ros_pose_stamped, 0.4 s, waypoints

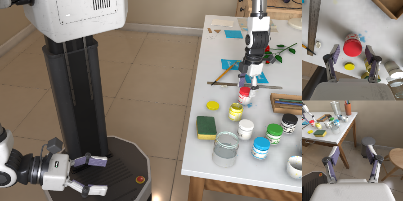R 588 -198 168, 43 86 -27, 89 -46 -6, 72. L 420 513 60, 0 0 -100, 97 -26 0, 68. Camera 1065 -378 748, -67 45 -58, 56 83 0
right_pose: {position: {x: 0.5880, y: -0.1983, z: 0.1685}, orientation: {x: -0.688, y: -0.399, z: -0.504, w: 0.335}}
right_gripper: {position: 0.0720}
left_pose: {position: {x: 0.4196, y: 0.5132, z: 0.0595}, orientation: {x: -0.792, y: -0.610, z: 0.000, w: 0.000}}
left_gripper: {position: 0.0684}

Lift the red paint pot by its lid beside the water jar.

right_pose: {position: {x: 0.5880, y: -0.1992, z: 0.1681}, orientation: {x: -0.688, y: -0.399, z: -0.504, w: 0.336}}
left_pose: {position: {x: 0.4199, y: 0.5133, z: 0.0596}, orientation: {x: -0.795, y: -0.607, z: 0.000, w: 0.001}}
left_gripper: {position: 0.0254}
